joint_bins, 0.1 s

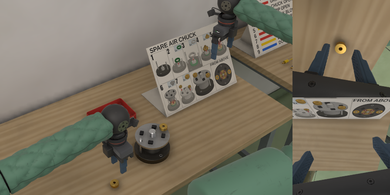R joints 18 109 1 103 113 -104 13, 531 -680 245, 0 0 -100, 0 -100 0, 110. L joints 107 25 -87 123 108 -90 -2, 523 -69 89, 0 0 -100, -98 18 0, 42. Torso joints 448. Camera -40 418 986, 52 -57 -64, -75 -67 -1

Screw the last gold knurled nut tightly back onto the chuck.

128 128 128 128 128 128 128 255 128 131 124 131 125 132 147 97 128
